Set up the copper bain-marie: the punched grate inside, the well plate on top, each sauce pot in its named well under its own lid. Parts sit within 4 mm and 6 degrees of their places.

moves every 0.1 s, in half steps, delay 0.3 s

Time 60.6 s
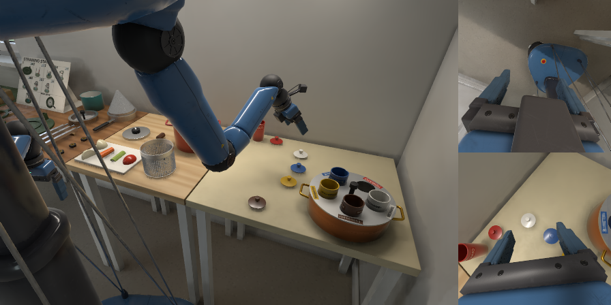C532 R565615482554579529548499412082e492597403 L354645409500600500600500495094e366599331

R450516595502482499500
R452518594502482499500
R452520592502482499500
R452520592504482498500
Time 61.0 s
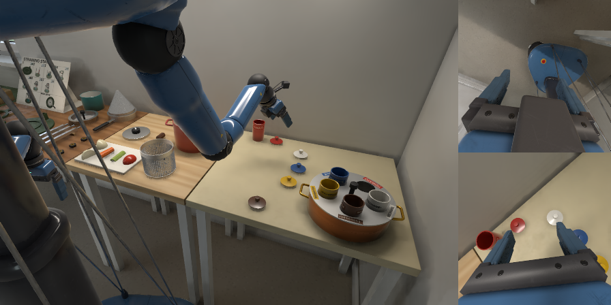C532 R556618500551578536559500419082e491594409 L354645409500600500600500495094e366599331

R454522586504484498500
R460524579502486499500
R469522558502488499500
R481518537502492499500
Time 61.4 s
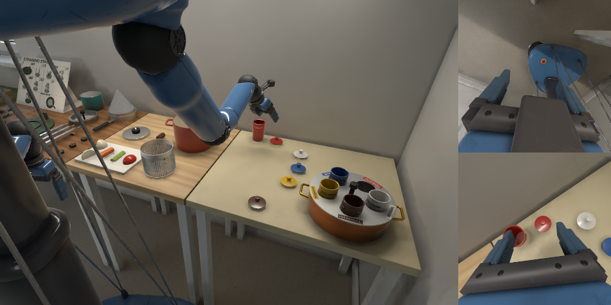C532 R545622521546577544569500427082e489588419 L354645409500600500600500495094e366599331

R492510515
hold
hold
hold
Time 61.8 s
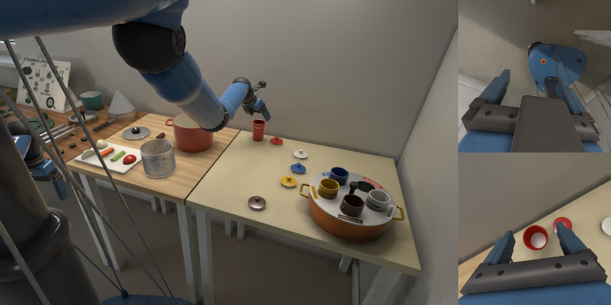C532 R539627532544576547574500433082e488581428 L354645409500600500600500495094e366599331

hold
hold
R503500501
hold
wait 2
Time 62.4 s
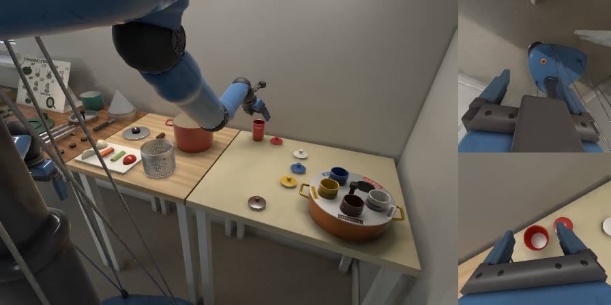C532 R539627532544576548574500433082e488580428 L354645409500600500600500495094e366599331

R497512499
R495524498
R495538498499498503500
R497544499499498503465
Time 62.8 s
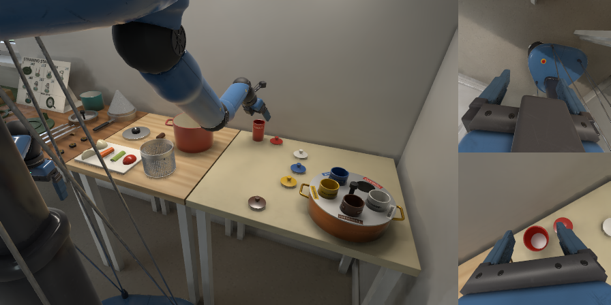C532 R539627532544576548574500433082e488580428 L354645409500600500600500495094e366599331

R500538500500500500500
R499530498
R499516498
hold
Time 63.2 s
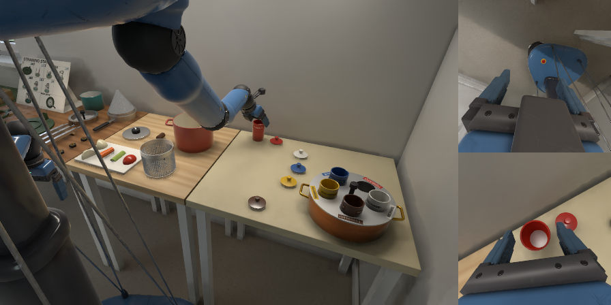C532 R538636532542577548574500433082e488580429 L354645409500600500600500495094e366599331

hold
hold
hold
hold
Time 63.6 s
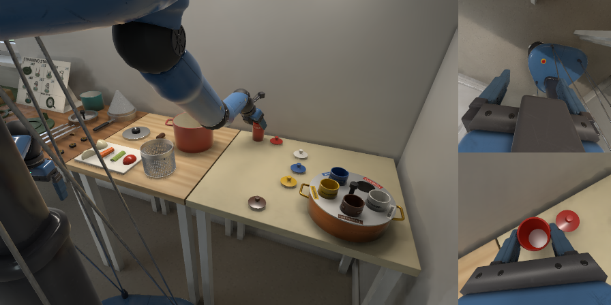C532 R538639532543577548574500433057e488579429 L354645409500600500600500495094e366599331

R501484497
R505470493500502500500
R519462472500506500500
R534458449500510500500
R547458429500514500500
R553460419500516500500
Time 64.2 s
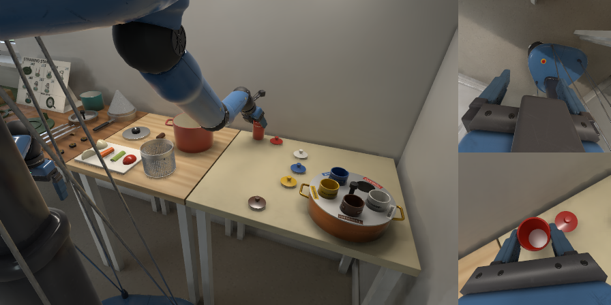C532 R539636531543577547574500433057e488580428 L354645409500600500600500495094e366599331

R556462413500516500500
R558464412499518498500
R558466412499520498500
R558468412500518500500
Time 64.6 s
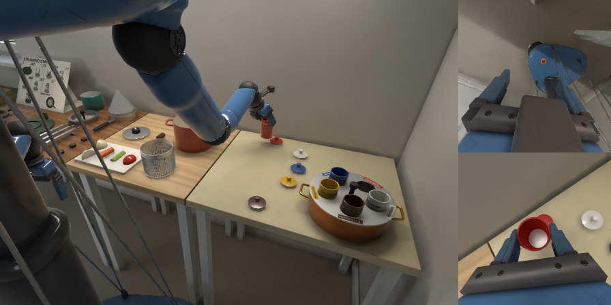C532 R550626515548577543566501425057e490590415 L354645409500600500600500495094e366599331

R560468411500518500500
R560468411500520500500
R560470411499520498500
R560470411499520498500
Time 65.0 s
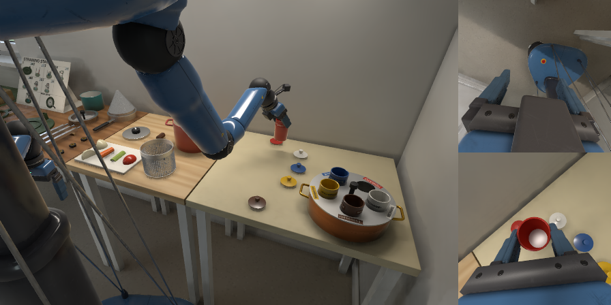C532 R561620498552577537557501418057e492594409 L354645409500600500600500495094e366599331

R557472410500522500500
R557472410500522500500
R559472409500520500500
R559474409499520498500
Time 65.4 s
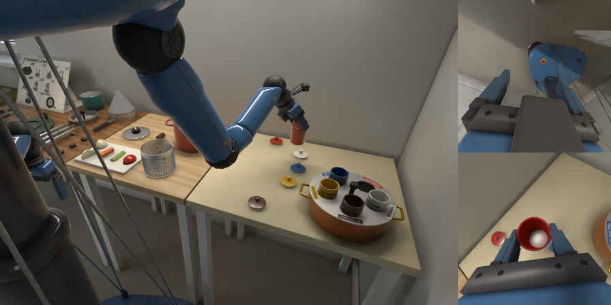C532 R574613478557577529544500410057e495596402 L354645409500600500600500495094e366599331

R557476410499520498500
R557476410500520500500
R557476410500518500500
R558480407500518500500
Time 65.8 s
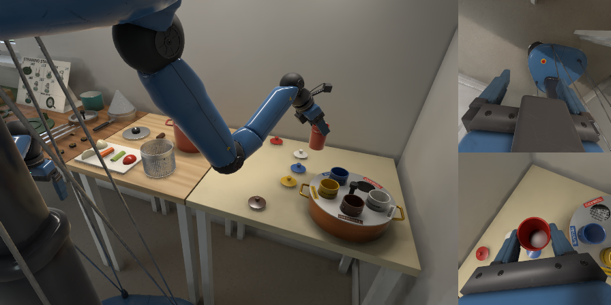C532 R589607456562577518528500404057e501597395 L354645409500600500600500495094e366599331

R558484407500518500500
R557490410499518498500
R556504411499518498500
R550520418500516500500
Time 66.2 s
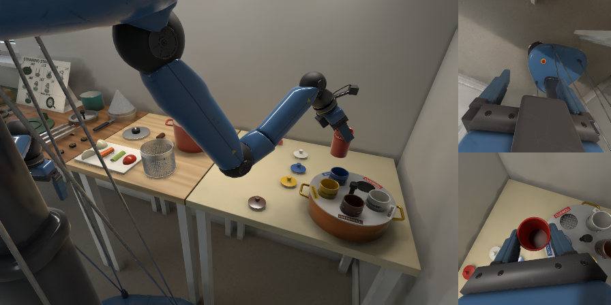C532 R602603436563577510514501401057e507596391 L354645409500600500600500495094e366599331

R535542442500512500500
R520558469
R505552488499502498500
R499536498
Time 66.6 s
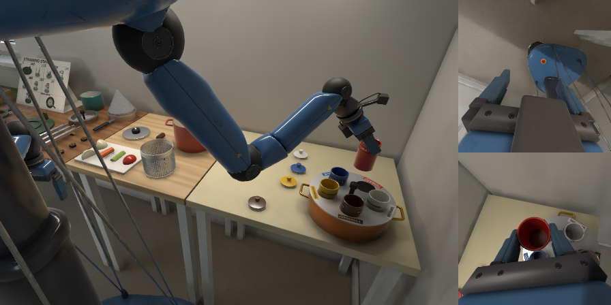C532 R612604419564577502503501400057e511595386 L354645409500600500600500495094e366599331

R498518501
hold
hold
hold
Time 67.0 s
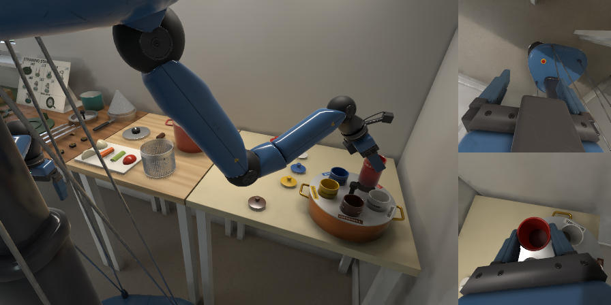C532 R615616415564577500500500400057e509597384 L354645409500600500600500495094e366599331

hold
hold
R498498501
hold
R498498501
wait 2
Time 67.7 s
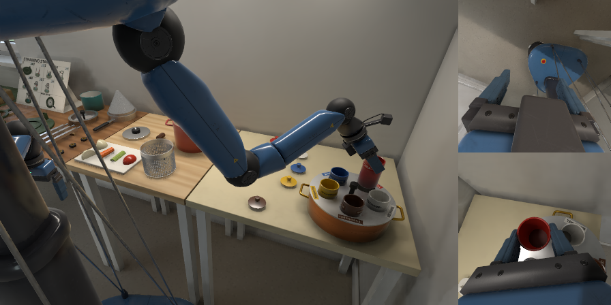C532 R615616415564577500500500400057e508597384 L354645409500600500600500495094e366599331

R499508498
R499516498
R500520500
R500522500
R500530500
R500540500
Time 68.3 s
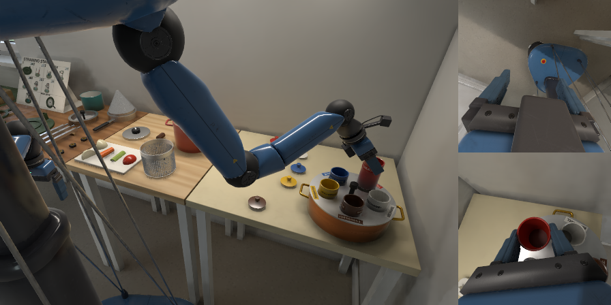C532 R615618415564577500500500400057e508597383 L354645409500600500600500495094e366599331

R499548498
R499550498
R498540501
R498526501500500500516
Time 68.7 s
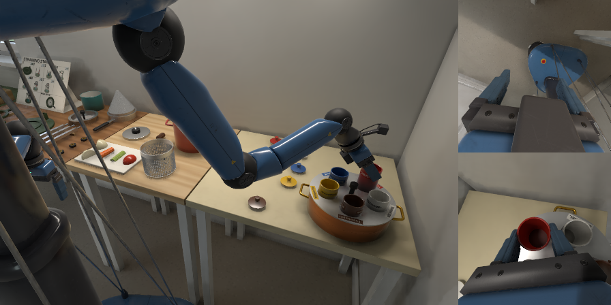C532 R615625415564577500500500400057e507598383 L354645409500600500600500495094e366599331

R498512501
hold
hold
hold
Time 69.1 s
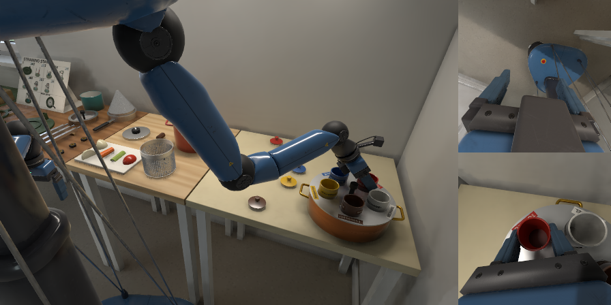C532 R615634415564577500500500400057e505599382 L354645409500600500600500495094e366599331

hold
hold
hold
R497482499
R493462499500502500500
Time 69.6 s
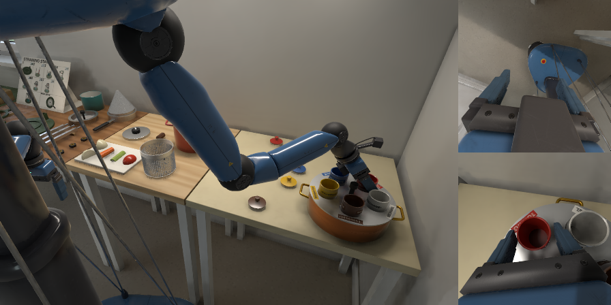C532 R615634415564577500500500400073e505599382 L354645409500600500600500495094e366599331

R473442500500504500500
R451432500500504500475
R424442501500508500500
R403462500499510503500
